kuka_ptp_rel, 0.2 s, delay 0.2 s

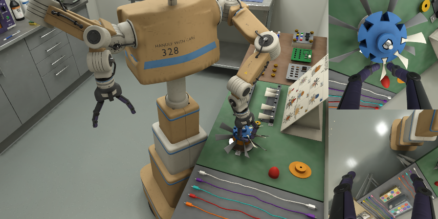R joints -15 131 20 133 -61 28 63, 272 -386 1167, 0 0 -100, 0 100 0, 126, tips 0 -74 146, 0 74 147. L joints 79 3 -121 81 -69 -19 78, 387 176 878, 18 23 -96, 5 97 25, 14, tips 0 16 146, 0 -15 146. Torso joints 638. Base. Camera 1056 -497 1809, -72 28 -63, 42 90 -8

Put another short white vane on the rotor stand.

R: PTP_REL {A1 -0.25, A2 -0.08, A3 -0.04, A4 0.12, A5 0.12, A6 -0.34, A7 0.10}
L: PTP_REL {A1 4.44, A2 2.14, A3 -0.75, A4 9.72, A5 -0.90, A6 -0.04, A7 3.17}
SET_torso({t1 1.6})
